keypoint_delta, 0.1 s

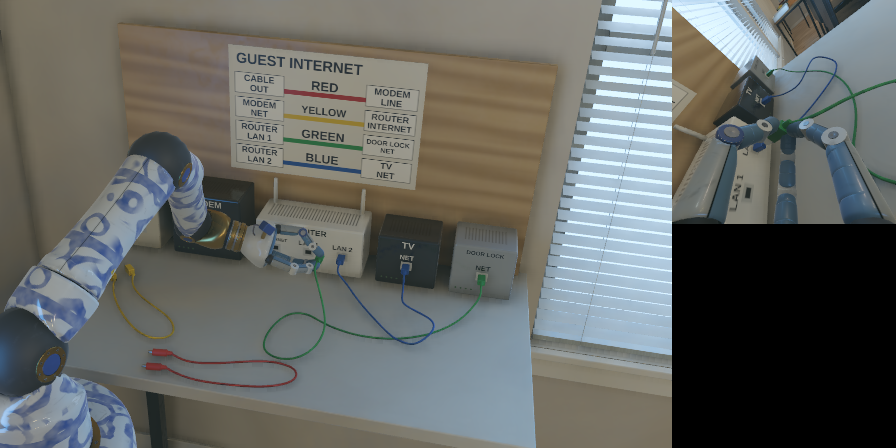R -10 748 1251, 96 28 -1, -27 90 -35, 7, tips 0 -15 147, 7 8 144, -4 8 143. Base. Camera 848, 2 47 88, 100 -4 0

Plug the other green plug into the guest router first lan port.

R483522508498463545508476534t500527484i477484480m520483481
